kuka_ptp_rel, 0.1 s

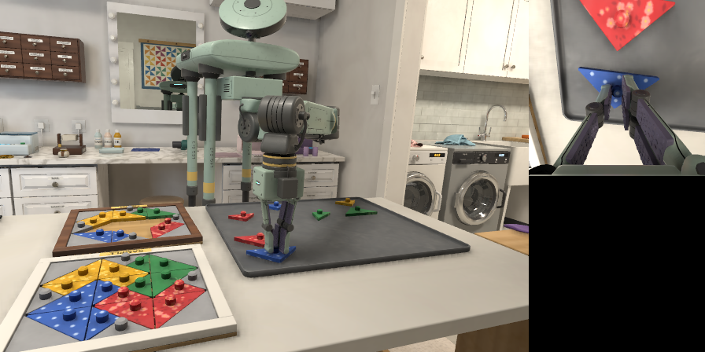R joints -8 95 89 63 85 94 129, 820 -257 37, 0 0 -100, 6 100 0, 13. Torso joints 605. Base. Camera 1373 -589 293, -86 47 -19, 47 88 4

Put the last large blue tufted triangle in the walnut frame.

PTP_REL {A1 0.38, A2 0.71, A3 -0.34, A4 0.33, A5 -0.52, A6 0.63, A7 -1.80}
GRIP(0.0)
